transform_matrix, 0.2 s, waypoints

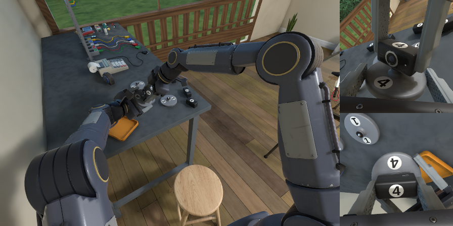R 694 -155 148, 49 42 -76, -85 44 -30, 59. L 711 -137 121, 40 -85 -35, -80 -14 -58, 89. Camera 177 60 594, 59 -37 -72, -56 -82 -4
right matrix: -0.210 -0.847 0.488 0.694 -0.793 0.440 0.422 -0.155 -0.572 -0.298 -0.764 0.148; gripper: 0.059
left matrix: -0.439 -0.804 0.400 0.711 -0.512 -0.142 -0.847 -0.137 0.738 -0.577 -0.350 0.121; gripper: 0.089

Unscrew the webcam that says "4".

right matrix: 0.233 -0.842 0.487 0.693 -0.906 -0.006 0.423 -0.157 -0.353 -0.540 -0.764 0.149; gripper: 0.047
left matrix: -0.451 -0.811 0.373 0.711 -0.516 -0.104 -0.851 -0.136 0.728 -0.576 -0.371 0.121; gripper: 0.077
